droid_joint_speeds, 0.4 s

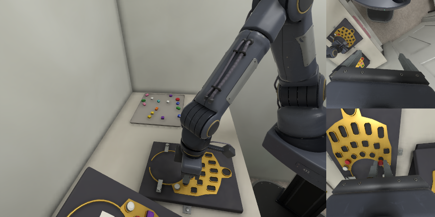R joints -6 36 -21 97 -16 42 49, 497 -310 62, 7 -7 -99, 75 66 0, 16. L joints -42 24 5 55 -17 115 42, 376 31 467, 0 0 -100, 0 100 0, 110. Torso joints 505. Base. Camera 722 -117 518, -50 -65 -57, -77 64 -5

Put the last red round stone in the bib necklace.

[0.04, 0.09, 0.00, 0.01, 0.01, -0.11, 0.00, 1.00, 0.00, 0.00, 0.00, 0.00, 0.00, 0.00, 0.00, 0.00, 0.000, 0.000, 0.000, 0.000]
